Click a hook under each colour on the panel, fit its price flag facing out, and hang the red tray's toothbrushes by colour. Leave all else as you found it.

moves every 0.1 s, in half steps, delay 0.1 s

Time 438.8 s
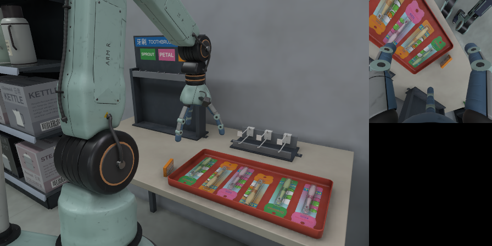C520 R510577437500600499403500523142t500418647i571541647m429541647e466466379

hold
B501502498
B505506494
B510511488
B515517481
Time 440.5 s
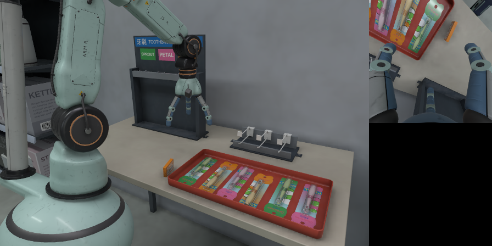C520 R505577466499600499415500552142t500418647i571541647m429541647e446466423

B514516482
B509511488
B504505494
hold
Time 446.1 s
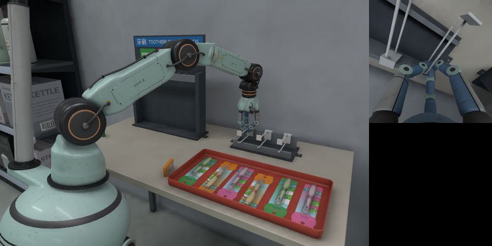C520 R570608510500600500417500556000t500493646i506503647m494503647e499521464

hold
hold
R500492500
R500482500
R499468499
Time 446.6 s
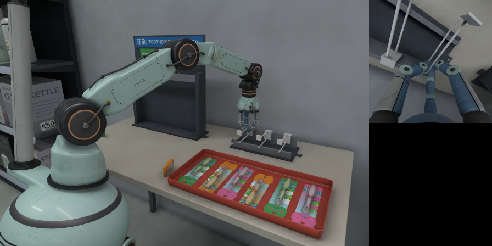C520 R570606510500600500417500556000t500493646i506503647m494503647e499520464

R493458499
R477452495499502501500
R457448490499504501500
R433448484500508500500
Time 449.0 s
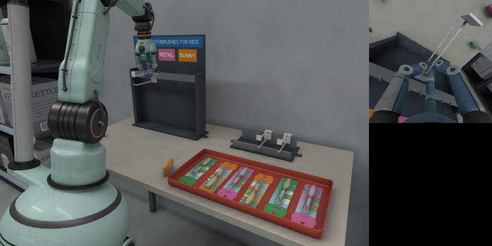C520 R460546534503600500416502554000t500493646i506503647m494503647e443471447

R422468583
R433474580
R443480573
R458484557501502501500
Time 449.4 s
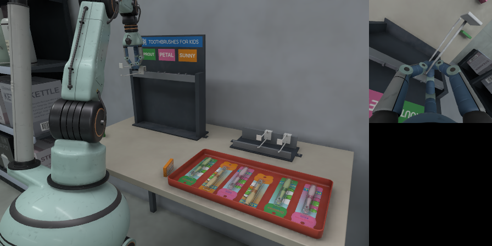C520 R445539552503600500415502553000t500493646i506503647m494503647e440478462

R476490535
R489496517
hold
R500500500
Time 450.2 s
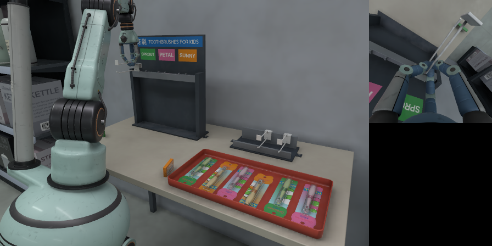C520 R440538559503600501416502554000t500493646i506503647m494503647e437484471

R516514521
R519514526
R516514521
R512512514
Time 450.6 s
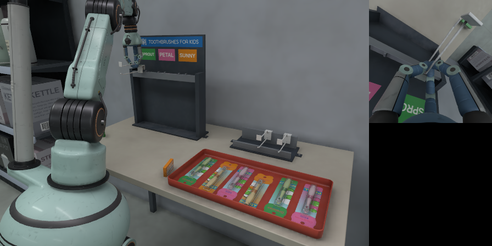C520 R443541563502600500416502554000t500493646i506503647m494503647e438487475

R506514508
R502518504
R500520500
R500520500
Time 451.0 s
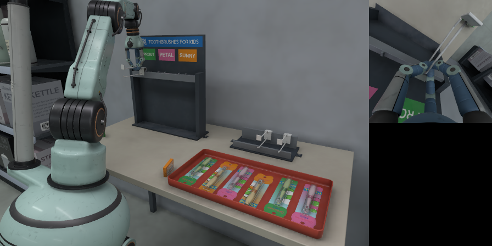C520 R444544564502600500416502554000t500493646i506503647m494503647e439489477

R500516500
R500512500
hold
hold
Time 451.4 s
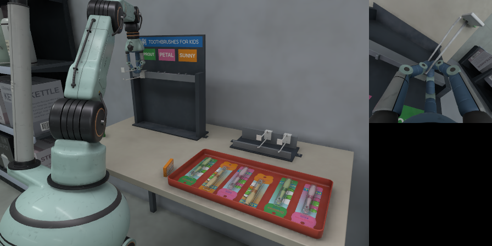C520 R445547565502600501416502554000t500493646i506503647m494503647e439489477

hold
R499502499t500506496i490495494m510495494
Rt500497498i499500497m500500497
R499502499t500488500i510506499m490506499
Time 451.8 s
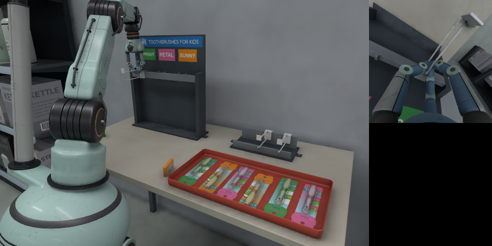C520 R444548564502600501416502554000t500493646i506503647m494503647e439489477

R499500499t500485501i514508500m486508500
R499500499
hold
Rt500498500
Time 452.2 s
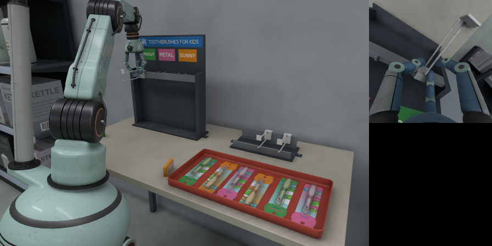C520 R444548564502600501416502554026t500478647i518510646m482510646e439488476

R500498500m499501500
R500490500500502500500
R500480500503504500500
R501474501507512498500
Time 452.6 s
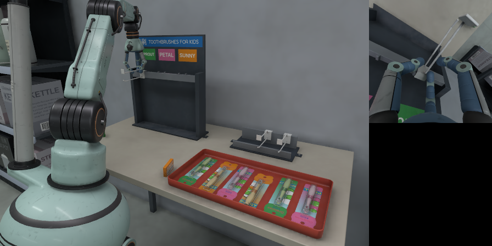C520 R444546564503600501416502554030t500477647i520511647m480511646e439488476

R504476504511522497500
R507488507518538495500
R509500508525548493500
R507506507527552495500
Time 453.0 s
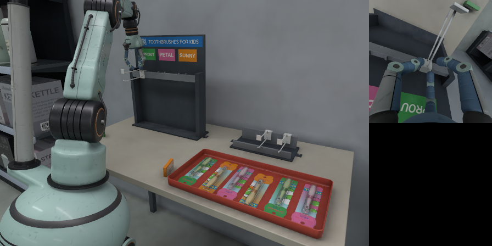C520 R445543566507599511430497571030t500477647i520511647m480511646e438485473

R507508507525546496500
R506516505517532497500
R503520503510518498500
R500522503504508498500
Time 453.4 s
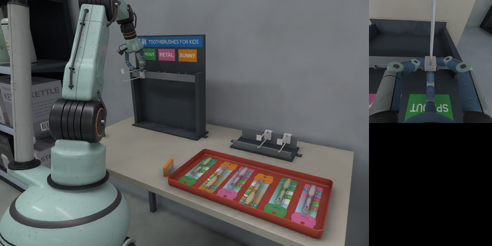C520 R447545567515596523453487587030t500477647i520511647m480511646e438480466

R501522501
R500520500
R500526500m500500501
R500530500
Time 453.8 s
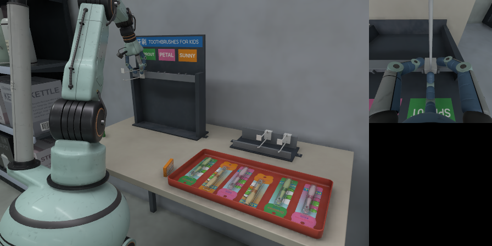C520 R447548567517595525455485588031t500477647i520511647m479512645e438479465

R501530501m501499503
R500530503
hold
Rm502499504
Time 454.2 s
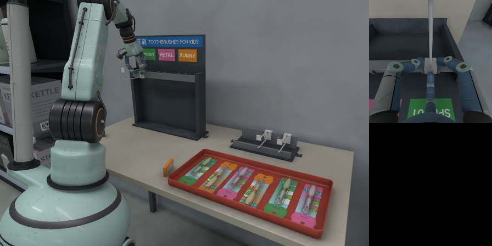C520 R447548567517595527455484588031t500477647i520511647m479512645e438479464

hold
R501528501t500494500i505503500m497503504
R501522501m495503504
R501510501m495504504
R503492503m494504504
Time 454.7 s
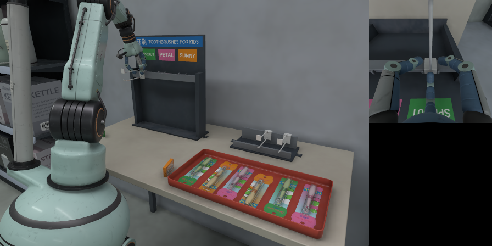C520 R447548567517595526455484588038t500472647i524513647m479512646e437479464

R503470503i501501500m493504504
R501446501m497502500
R499434499m501499498
R499428499m502499497
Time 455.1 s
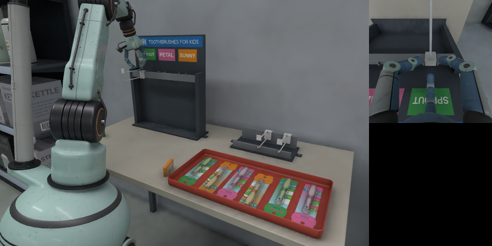C520 R447540567516596524455486588044t500471647i525514647m473516649e437479465

R500422500
R501420499
R500420500
R500422500
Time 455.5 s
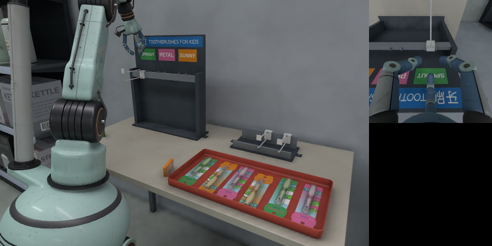C520 R447522567516596524455486588042t500471647i525514647m475515647e437480466

R500430500
R500446500
R500466500
R500484500
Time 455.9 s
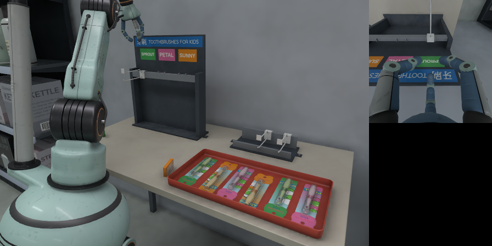C520 R447508567516596524455486588042t500471647i525514647m475515647e435485473

hold
hold
hold
B500498500
B500493500
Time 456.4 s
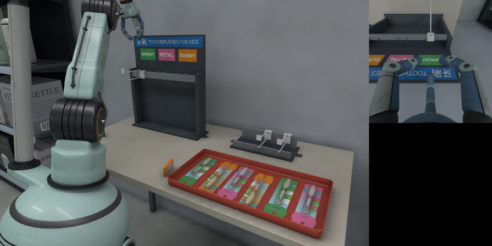C520 R447507567516596524455486588042t500471647i525514647m475515647e435486474

B500487500
B500480500
B500475500
B500471501
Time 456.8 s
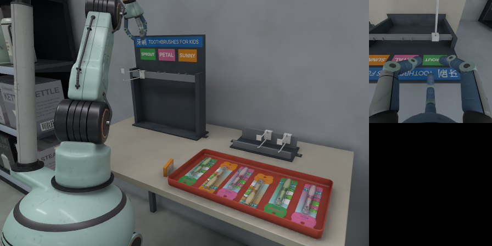C520 R452507564516596524455486588042t500471647i525514647m475515647e440486471

B500468501
R500500500 B500466500
B500466500
B500469500
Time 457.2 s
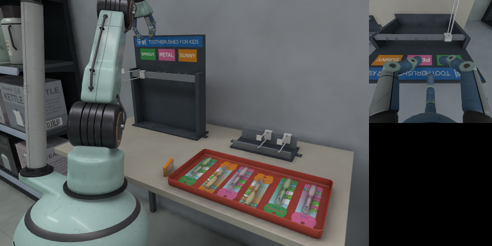C520 R464507556516596524455486588042t500471647i525514647m475515647e451486464

B500472500
B500476500
B500482500
B500489500
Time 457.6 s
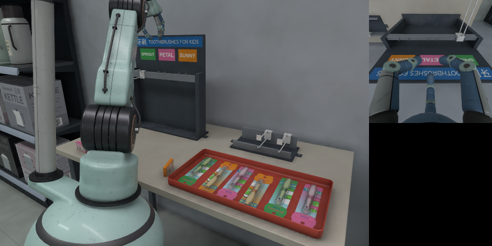C520 R474507549516596524455486588042t500471647i525514647m475515647e461486457

B500495500
hold
hold
R508508491
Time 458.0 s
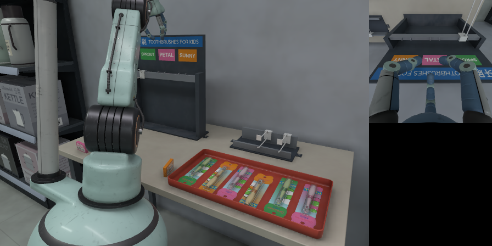C520 R476507548516596524455486588042t500471647i525514647m475515647e464486455

R520516478497500500500
R538528459496498502500
R553542446494500503500
R568552435496502504500
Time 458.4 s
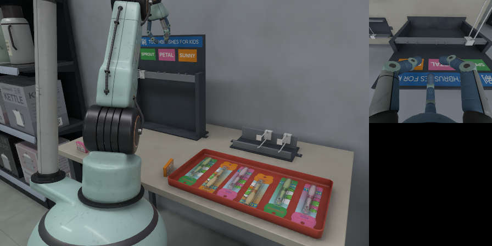C520 R482512542515596522454487588042t500471647i525515647m475515647e466480447

R577560429496504504500
R582564429496508504500
R584568433495510506500
R588570440495512506500
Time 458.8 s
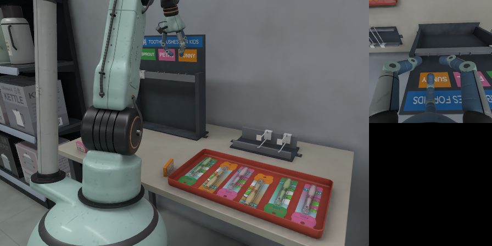C520 R499526526513597519459488590042t500471647i525515647m475515647e471472431

R591570446495514506500
R592572451495514506500
R592574457496514504500
R596578461494516503500
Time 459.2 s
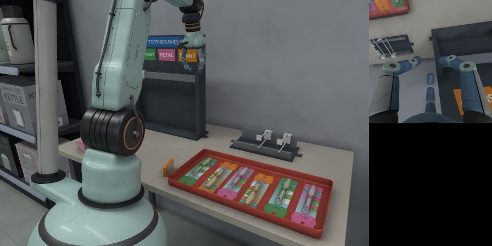C520 R518542515509599514469489594042t500471647i525515647m475515647e475471427

R599578467493516504500
R597576473495516506500
R600580475496516504500
R600582478494514503500
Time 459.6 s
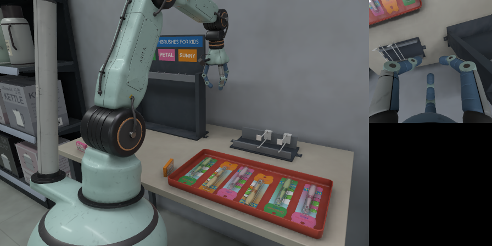C520 R539559507506599510481492598042t500471647i525515647m475515647e484475432

R600582481494512503500
R598582482494512503500
R597582484496510502500
R599584485496510502500
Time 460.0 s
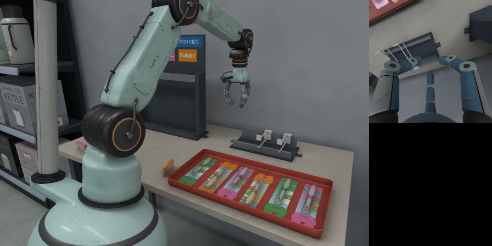C520 R561577502503600505490495599042t500471647i525515647m475515647e498486440

R599582485494510503500
R592578487494508503500
R580568487496506502500
R558548491
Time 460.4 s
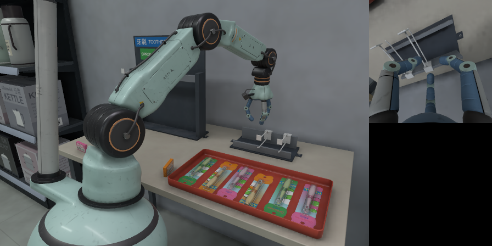C520 R581594499500600501496499600042t500471647i525515647m475515647e514503446

R537532496499502499500
R517514499
hold
hold
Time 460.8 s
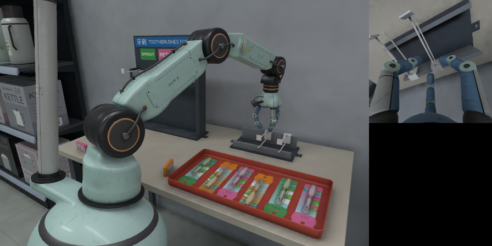C520 R588600498500600500498500600042t500471647i525515647m475515647e521513448

hold
R497508500t500505500i496498500m504497500
R496518499501502501500
R499526499t500505500i496498500m504497500
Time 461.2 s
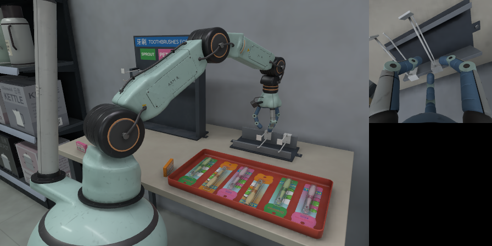C520 R588601498500600500498500600039t500473647i524514647m476514647e521513448

R499530499t500505500i496497500m505497500
R499526499t500505500i496497500m505498500
R500518500t500505500i496497500m505498500
R500510500t500505500i495498500m505497500
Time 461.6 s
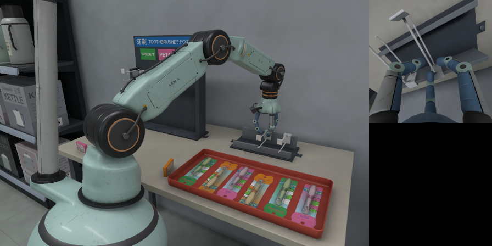C520 R588607498500600500499500600027t500480647i519511647m482511647e522514448

Rt500505500i495498500m505497500
Rt500505500i495498500m505497500
Rt500505500i495497500m505497500
Rt500505500i495497500m505497500
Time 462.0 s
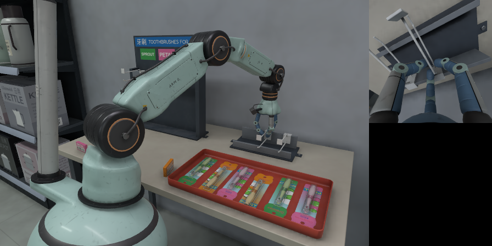C520 R588608498500600500499500600015t500486647i514508647m487508647e522515448

Rt500505500i495497500m505497500
Rt500505500i495497500m505497500
Rt500505500i495497500m505497500
Rt500505500i495497500m505497500
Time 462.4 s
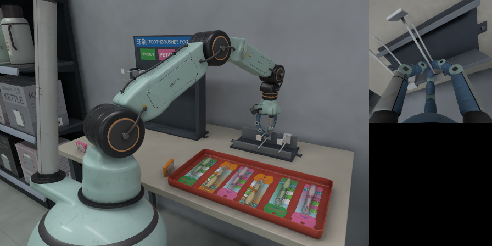C520 R588608498500600500499500600001t500492647i508505647m493504648e522515448

Rt500503499i496498498m504498498
Rt500507497i492495496m509495495
Rt500510495i488493493m513493492
Rt500511494i487492492m514491491
hold
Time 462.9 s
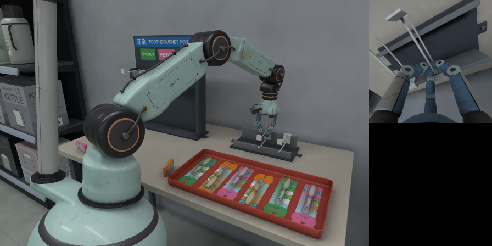C520 R588608498500600500499500600000t500494647i506504647m494504648e522515448

hold
hold
hold
R500492500
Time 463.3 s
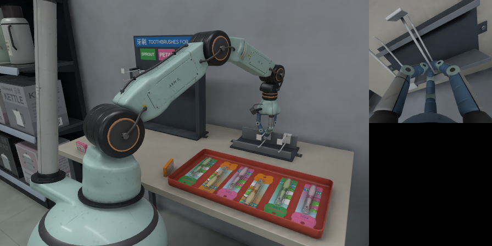C520 R588608498500600500499500600000t500494647i506504647m494504648e522515448

R500482500
R497468500
R493458499
R479450499500502500500
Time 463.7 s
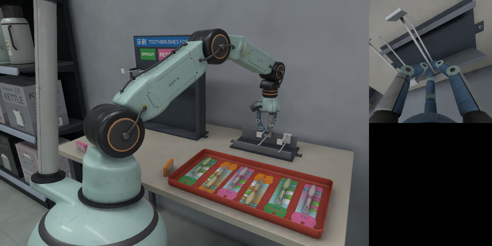C520 R587603498500600501499499600000t500494647i506504647m494504648e521512447

R459444500
R431446501500504500500
R411448502499506501500
R400446502499506501500
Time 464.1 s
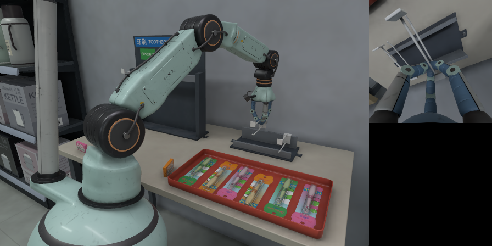C520 R579593498500600501501499600000t500494647i506504647m494504648e514502445

R397448502
R394450502500504503500
R391448505
R394448508
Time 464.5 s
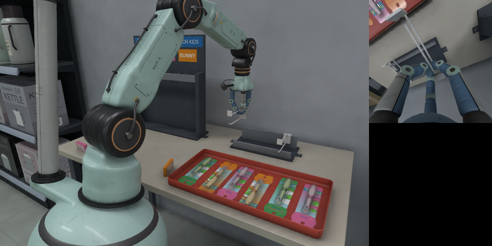C520 R556581498500600501504499600000t500494647i506504647m494504648e499486440

R396450509
R393450512
R394448516499498501500
R397448522499496501500
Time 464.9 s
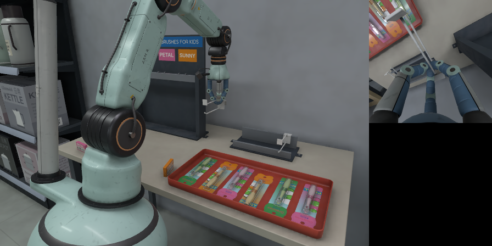C520 R533570500500600501505499600000t500494647i506504647m494504648e485477433

R396448526499494501500
R398448531499494501500
R401450536500494503500
R402452543500494503500
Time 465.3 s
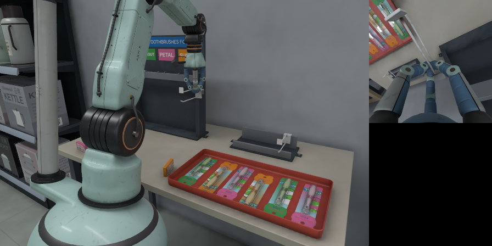C520 R510558506501600500501500600000t500494647i506504647m494504648e476472429

R407454550501494501500
R411456557
R413456564499498501500
R418460574
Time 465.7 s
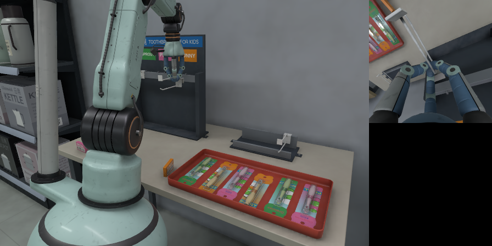C520 R490548517500600500497500600000t500494647i506504647m494504648e472473432

R424464579
R432470579501502501500
R445476571501506501500
R461484557
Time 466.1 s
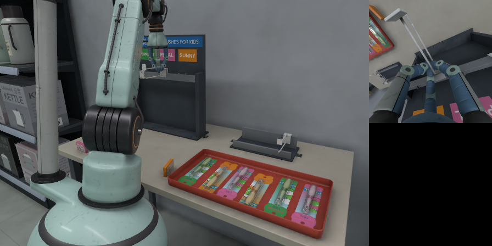C520 R473540533501600499497501600000t500494647i506504647m494504648e468480446

R477492536501502501500
R489496517501502501500
hold
hold
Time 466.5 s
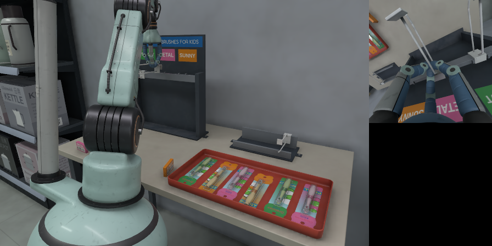C520 R467538542500600499500501600000t500494647i506503647m494504648e466487456

R501500501
hold
hold
R504504504
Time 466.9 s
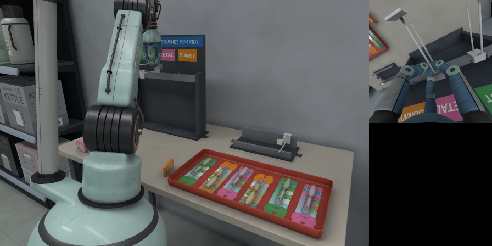C520 R467538542500600500500500600000t500494647i506504647m494504648e466487456

R509508511501500499500
R513514518
R515516522501500499500
R513514518
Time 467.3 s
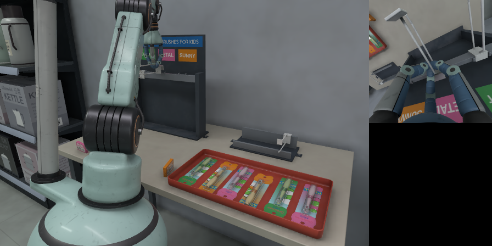C520 R469539544500600500500500600000t500494647i506503647m494504648e466489458

R509512514501500499500
R504512507
R501518501
R501520499
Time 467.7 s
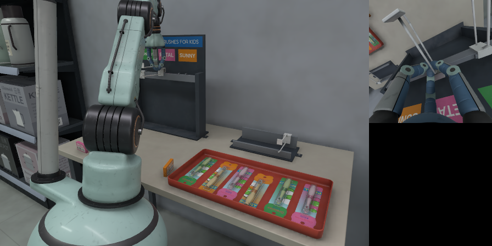C520 R471542547501600501500499600000t500494647i506504647m494504648e466491461

R500518500
R499514499
R500510500
R500506500
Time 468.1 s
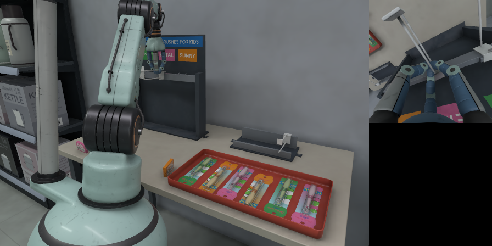C520 R471546547501600501500499600000t500494647i506504647m494504648e467491460

hold
hold
hold
R499500499t500508495i490494493m511493492
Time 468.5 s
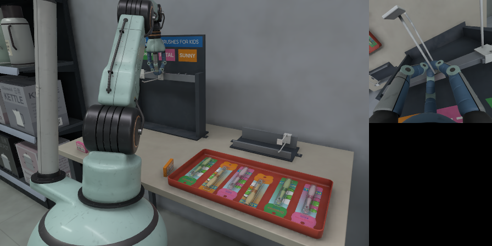C520 R471547547501600501500499600000t500494647i506503647m494504648e467491460

Rt500498498i500500497m501499496
R499502499t500487500i510506499m490505499
Rt500484500i514508500m486508500
hold
